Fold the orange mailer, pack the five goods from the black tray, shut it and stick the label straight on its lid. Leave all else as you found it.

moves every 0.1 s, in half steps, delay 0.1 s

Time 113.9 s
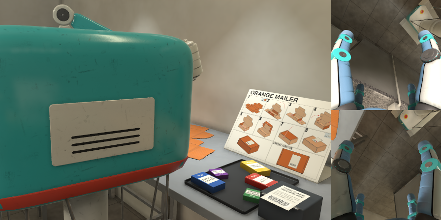C512 R413534517501600500417500444126t500427623i572500623m500572623r428500623e478509524 L330530438500600500583500556126t500573623i573500623m500427623r427500623e318509374

L500498502 B557538477
B562537477
B564536477
R502496498 B565535477
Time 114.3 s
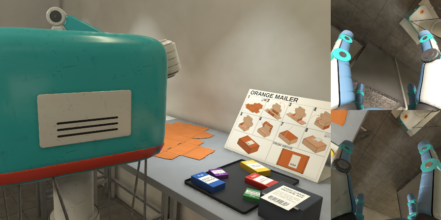C512 R398534538501600500417500444126t500427623i572500623m500572623r428500623e464509545 L316530460500600500583500556126t500573623i573500623m500427623r427500623e304509396

B564533476
B562532476
B557531476
B552530476
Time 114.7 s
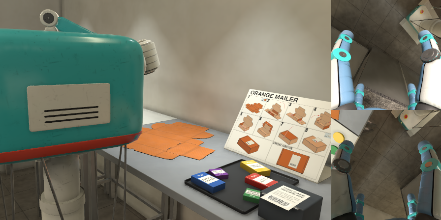C512 R382534563501600500417500444126t500427623i572500623m500572623r428500623e448509569 L300530484500600500583500556126t500573623i573500623m500427623r427500623e288509420

B546529476
B538529476
B529528476
L505496494 B520528476
